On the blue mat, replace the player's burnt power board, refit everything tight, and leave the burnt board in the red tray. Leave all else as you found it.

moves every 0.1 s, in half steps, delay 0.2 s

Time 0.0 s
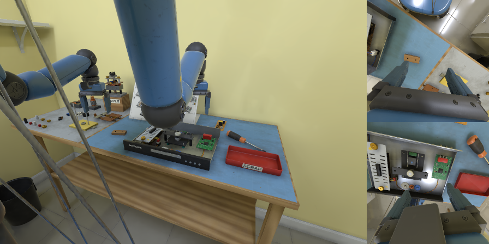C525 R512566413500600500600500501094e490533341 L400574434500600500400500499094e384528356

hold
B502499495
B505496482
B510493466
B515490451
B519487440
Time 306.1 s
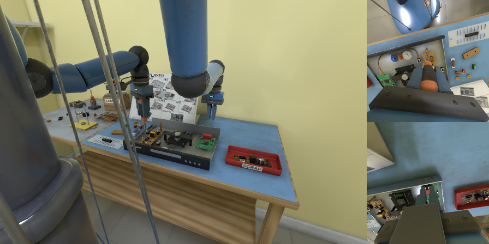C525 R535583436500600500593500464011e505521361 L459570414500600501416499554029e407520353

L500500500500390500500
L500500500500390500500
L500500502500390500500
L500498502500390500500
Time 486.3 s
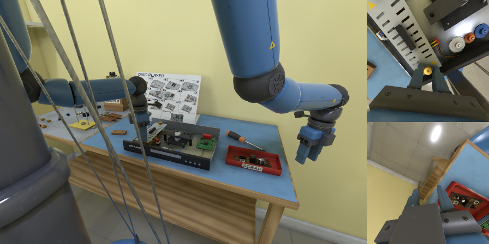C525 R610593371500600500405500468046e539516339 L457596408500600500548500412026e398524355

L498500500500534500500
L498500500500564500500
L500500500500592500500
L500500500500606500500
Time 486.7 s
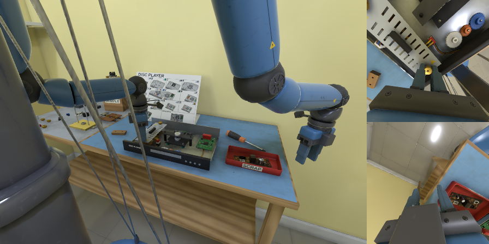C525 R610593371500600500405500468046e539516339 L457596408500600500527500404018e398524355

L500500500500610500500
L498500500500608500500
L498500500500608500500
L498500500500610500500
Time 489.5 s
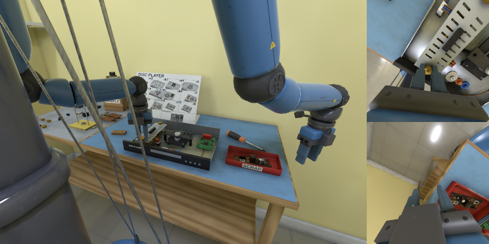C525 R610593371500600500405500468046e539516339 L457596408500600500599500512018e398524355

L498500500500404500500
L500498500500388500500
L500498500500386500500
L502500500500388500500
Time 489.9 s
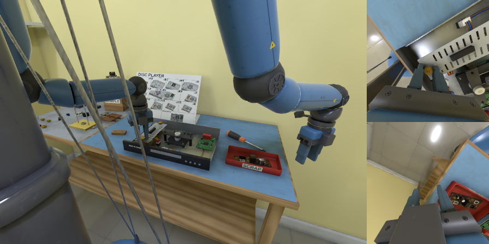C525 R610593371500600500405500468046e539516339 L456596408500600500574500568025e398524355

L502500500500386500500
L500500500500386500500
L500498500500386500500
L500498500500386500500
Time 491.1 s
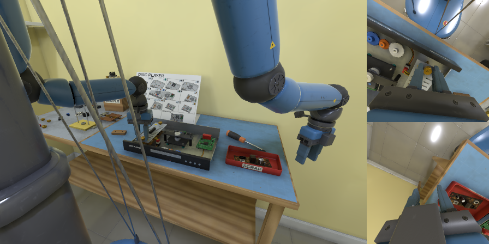C525 R610593371500600500405500468046e539516339 L457596408500600500400500493025e398524355

L500498500500394500500
L500500500500434500500
L500500500500476500500
hold
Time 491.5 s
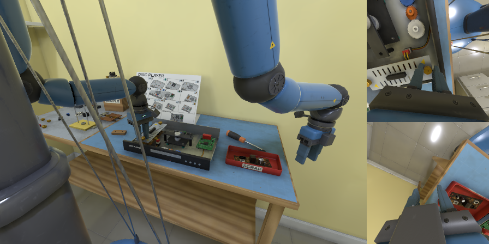C525 R610593371500600500405500468046e539516339 L457596408500600500435500424025e398524355

hold
L500500500500508498475
L498500500500514498500
L498500500500522500500
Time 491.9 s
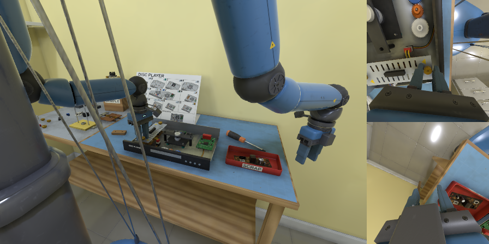C525 R610593371500600500405500468046e539516339 L457596408500600500437500422025e398524355

L500500500500532500500
L500500500500560500500
L500500498500586500500
L500500498500596500500
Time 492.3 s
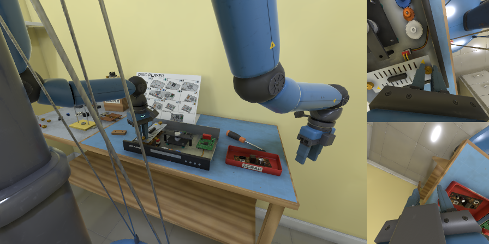C525 R610593371500600500405500468046e539516339 L457596408500600500422500437019e398524355

L498500498500598500500
L498500498500600500500
L498500498500600500500
L498500498500600500500
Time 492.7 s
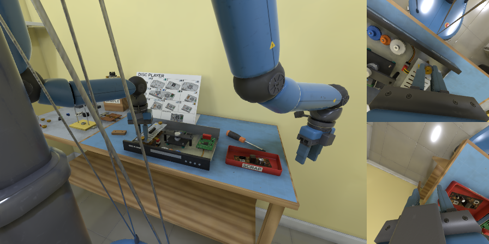C525 R610593371500600500405500468046e539516339 L457596408500600500400500504018e398524355

L498500498500600500500
L498500498500600500500
L498498500500600500500
L498498500500600500500
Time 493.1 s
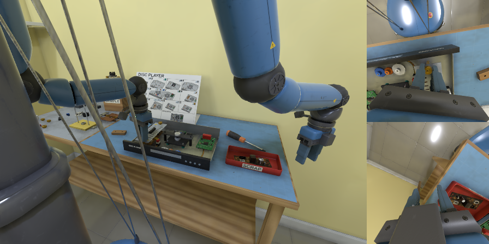C525 R610593371500600500405500468046e539516339 L457596408500600500430500572018e398524355

L496498499500598500500
L496498499500600500500
L496498499500600500500
L498498500500598500500
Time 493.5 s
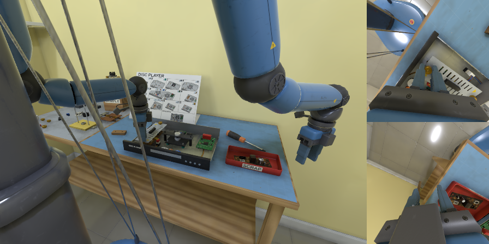C525 R611593371500600500405500468046e539516339 L457596408500600500498500600018e398524355

L498498500500600500500
L498498502500600500500
L498498502500600500500
L498498502500600500500
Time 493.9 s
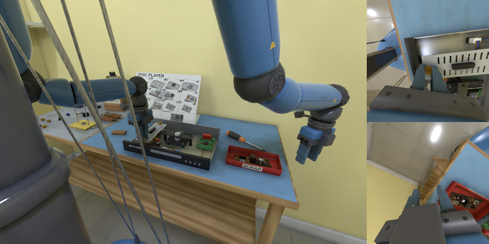C525 R610593371500600500405500468046e539516339 L457596408500600500567500574018e398524355

L498498502500592500500
L498498502500558500500
hold
hold
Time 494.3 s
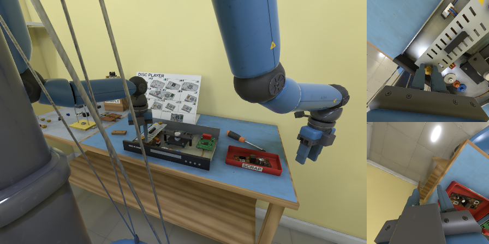C525 R610593371500600500405500468046e539516339 L457596408500600500599500515019e398524355

L498498500500502500500
hold
hold
L498498500500528500500
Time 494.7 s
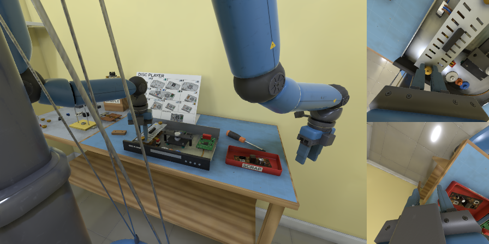C525 R610593371500600500405500468046e539516339 L457596408500600499599500510018e398524355

L498498500500554500500
L498498500500562500500
L498498500500560500500
L498498500500560500500
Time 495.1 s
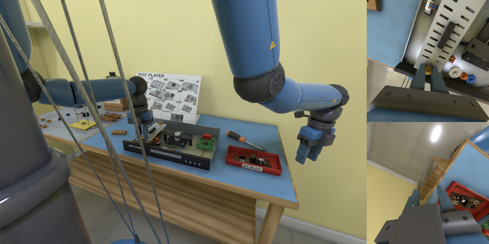C525 R610593371500600500405500468046e539516339 L457596408500600500599500485018e398524355

L498498500500558500500
L498498500500538500500
hold
hold
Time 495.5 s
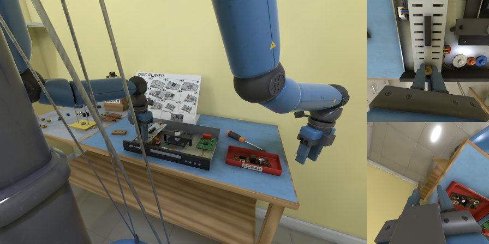C525 R610593371500600500405500468046e539516339 L457596408500600500585500447017e398524355

L498498500502504500515
hold
L498498500500502500500
hold
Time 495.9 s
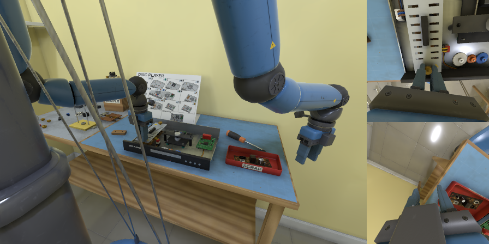C525 R610593371500600500405500468046e539516339 L457596408500600500583500444017e398524355

hold
L500500500
hold
L500492500
L498480498
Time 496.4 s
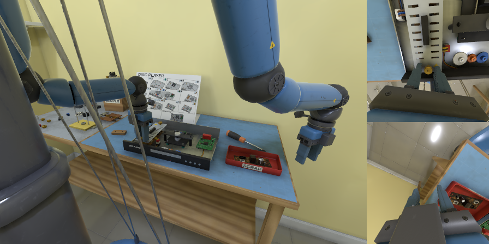C525 R610593371500600500405500468046e539516339 L456596408500600500583500444032e398524355

L488464489
L476452478
L461446465
L449448454
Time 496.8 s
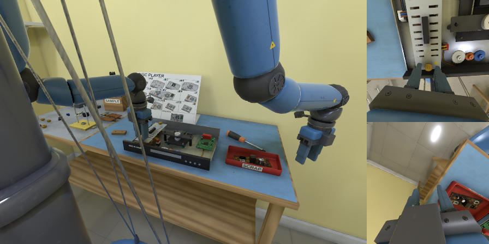C525 R610593371500600500405500468046e539516339 L456591407500600500583500444032e397524354

L452460457
L462472467
L479486483
hold
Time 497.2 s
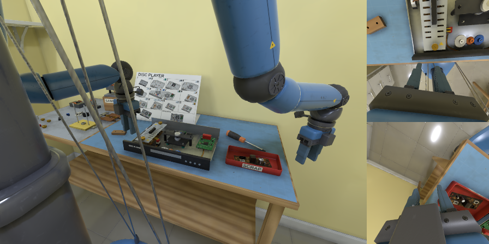C525 R610593371500600500405500468046e539516339 L446581399500600500583500444032e387522345

L502500500
hold
hold
hold
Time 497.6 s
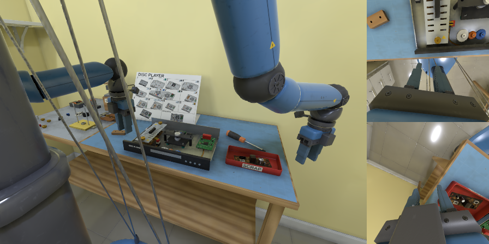C525 R610593371500600500405500468046e539516339 L444579396500600500583500444032e384521343

hold
hold
hold
hold
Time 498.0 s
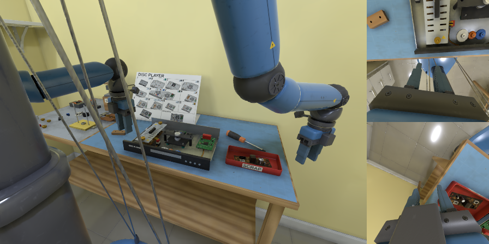C525 R610593371500600500405500468046e539516339 L444579396500600500583500444032e385521343

hold
hold
hold
hold
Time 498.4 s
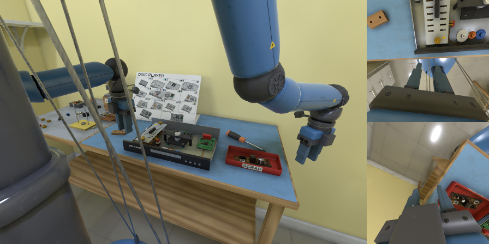C525 R610593371500600500405500468046e539516339 L444579396500600500583500444032e385521343

hold
hold
hold
hold
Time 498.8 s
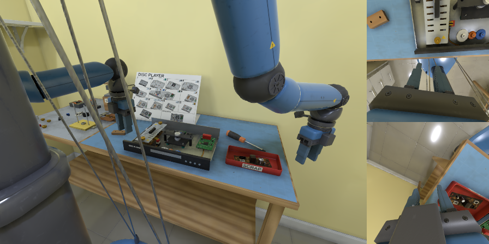C525 R610593371500600500405500468046e539516339 L444579396500600500583500444032e385521343

done
